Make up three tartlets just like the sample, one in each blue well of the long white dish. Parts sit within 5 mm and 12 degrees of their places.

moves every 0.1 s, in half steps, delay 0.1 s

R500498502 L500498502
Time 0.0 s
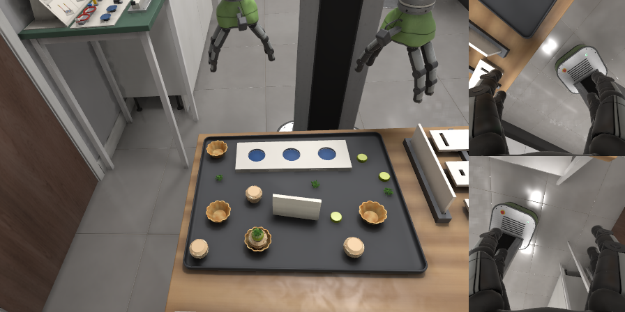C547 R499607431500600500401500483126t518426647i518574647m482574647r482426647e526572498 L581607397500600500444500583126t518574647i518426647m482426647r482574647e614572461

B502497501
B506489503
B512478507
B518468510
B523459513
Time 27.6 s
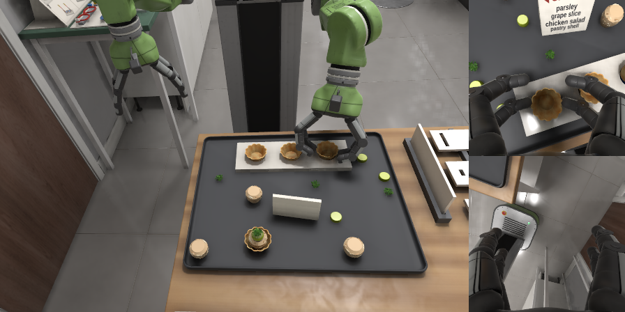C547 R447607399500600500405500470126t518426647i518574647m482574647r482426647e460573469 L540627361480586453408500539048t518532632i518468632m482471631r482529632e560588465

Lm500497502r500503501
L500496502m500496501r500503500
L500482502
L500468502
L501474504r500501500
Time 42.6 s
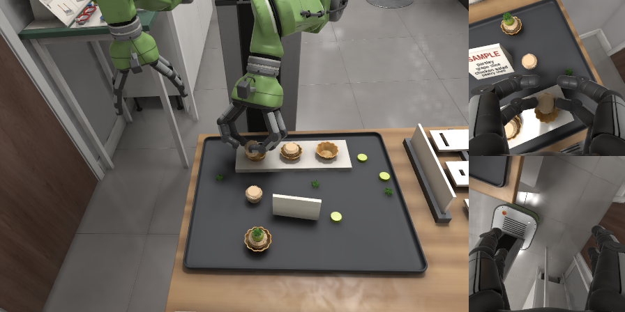C547 R447607399500600500405500470126t518426647i518574647m482574647r482426647e460572469 L501617362475583450411500546020t518520630i518484629m482480630r482520630e555586457

L505506509502500500500
hold
hold
L501498504
L501498504
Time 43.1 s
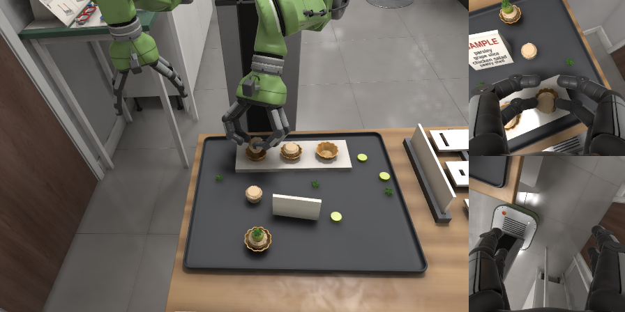C547 R447607399500600500405500470126t518426647i518574647m482574647r482426647e460572469 L502618363475583451411500546020t518520630i518484629m482480630r482520630e556586458

L500510502
L500522502
L500526502
L500518502
L500508502
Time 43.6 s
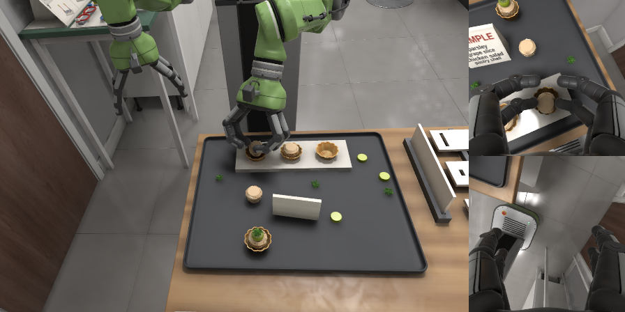C547 R447607399500600500405500470126t518426647i518574647m482574647r482426647e460572469 L502622364475583451411500546020t518520630i518484629m482480630r482520630e556587459

hold
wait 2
Lt500501500i500499501m500502499r500498499
Lt500503501i500495502m500498500r500502500
Lt500505501i500491502m500495500r500505500
Lm500494500r500506500
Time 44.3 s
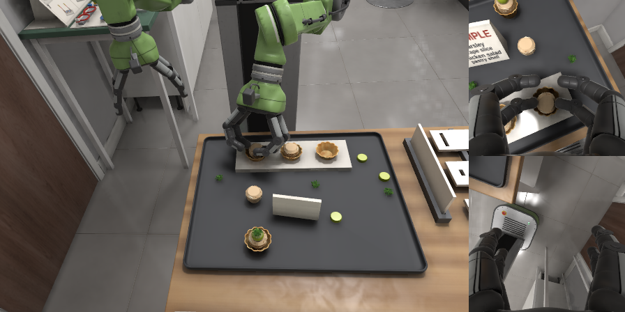C547 R447607399500600500405500470126t518426647i518574647m482574647r482426647e460572469 L502623364475583451411500546024t518522630i518482630m482479630r482520630e556588459

Lm500496500
Li500497500r500502500
hold
hold
hold
L500486502
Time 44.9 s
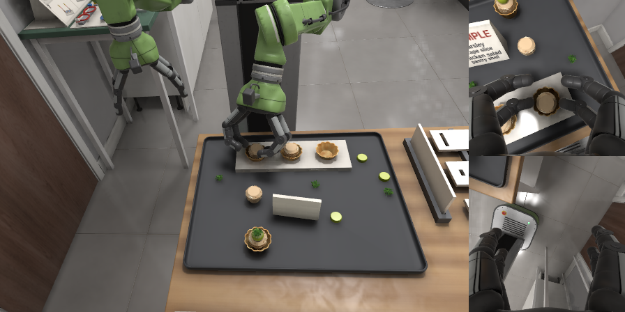C547 R447607399500600500405500470126t518426647i518574647m482574647r482426647e460572469 L502623364475583451411500546035t518525631i518474631m482475630r482525630e556588459

L500474500500498500500
L501474494500488500500
L502482484498478500500
L503490477498470500500
L503494475500464500500
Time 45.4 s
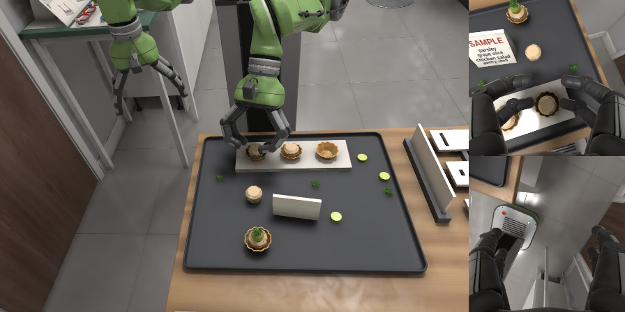C547 R447607399500600500405500470126t518426647i518574647m482574647r482426647e460572469 L503618360482583447406500533035t518525631i518474631m482475630r482525630e554586456

L503494473500460500500
L503494473498460500500
L503496473498462500500
L503496473498462500500
L503498475498462498500
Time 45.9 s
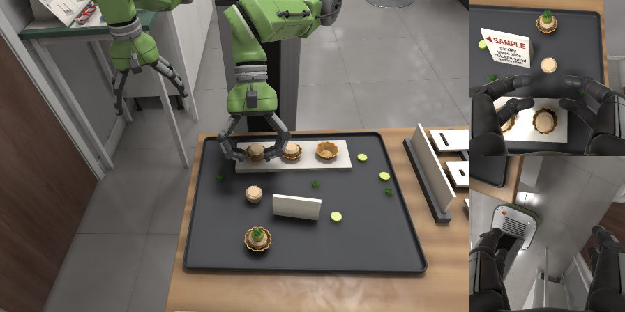C547 R447607399500600500405500470126t518426647i518574647m482574647r482426647e460572469 L504618353501583444400500498035t518525631i518474631m482475630r482525630e547585448

L503498475498462498500
L503500475498462500500
L503500475498462500500
L503500475498462500500
L503500475500462498500
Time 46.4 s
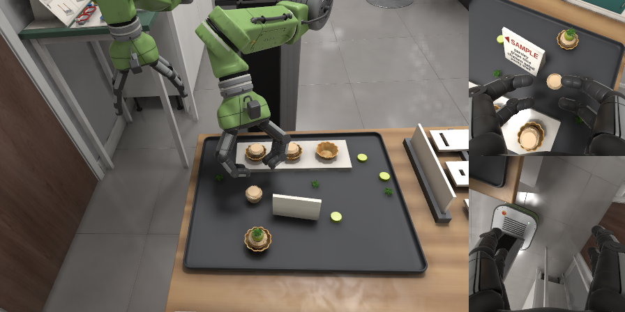C547 R447607399500600500405500470126t518426647i518574647m482574647r482426647e460572470 L505618345521582446407500463035t518525631i518474631m482475630r482525630e539581438

L503502477500462498500
L503504477498462500500
L503506479498464500500
L502504482498468500500
L502506488500478500500
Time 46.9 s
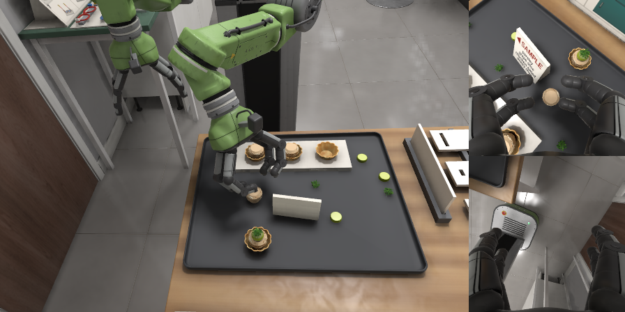C547 R447607399500600500405500470126t518426647i518574647m482574647r482426647e460572470 L505619340537581455423500436035t518525631i518474631m482475630r482525630e531577429

L503506494500486500500
L502504498
hold
L502498502500500500500
hold
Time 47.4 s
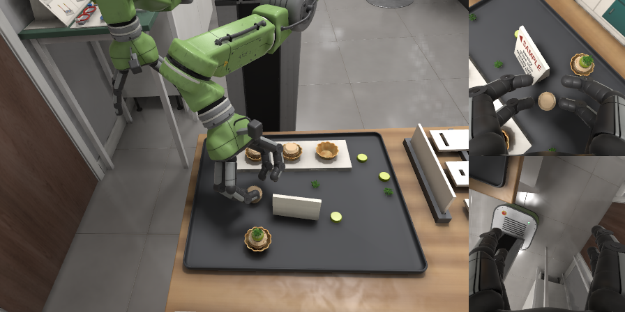C547 R447607399500600500405500470126t518426647i518574647m482574647r482426647e460572470 L506620338541581459429500430035t518525631i518474631m482475630r482525630e528574425

L502500502
L502514502
L502524500
L502524500
L500516502
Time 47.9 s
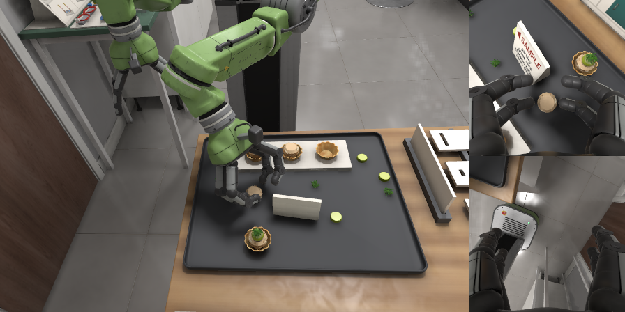C547 R447607399500600500405500470126t518426647i518574647m482574647r482426647e460572470 L506625338542581459429501429035t518525631i518474631m482475630r482525630e528575424

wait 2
L502498502
hold
Lt500496500i500503500m500503500r500497500
Lt500494500i500505500m500505500r500495500
Li500505500
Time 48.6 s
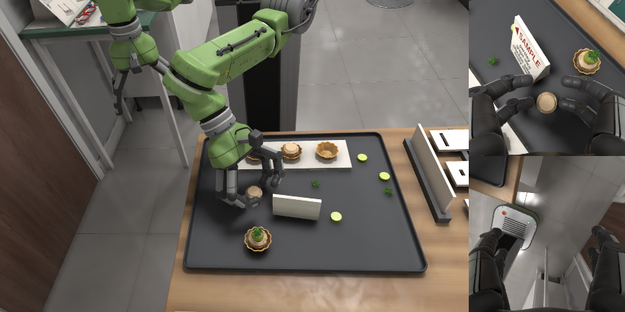C547 R447607399500600500405500470126t518426647i518574647m482574647r482426647e460572470 L506625338541581459429500430032t518523631i518475631m482476630r482524630e528576425

Li500505500m500505500r500495500
Lt500498500
Lt500503500i500501500m500501500r500499500
Lt500501499i500503498m500504498r500496498
hold
Lt500497499i500504499m500506498r500494498
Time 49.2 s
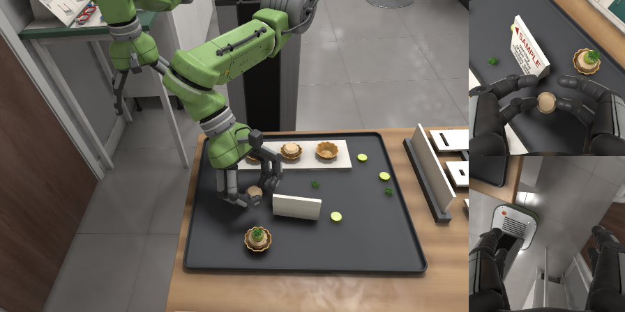C547 R447607399500600500405500470126t518426647i518574647m482574647r482426647e460572470 L506625338541581459429500430021t518520630i518483629m482480631r482520631e528575425

hold
Li500502500
L502488502
L504476503
L522464513500508500500t500500501i500497501m500502499r500498499
L542462525500518500500
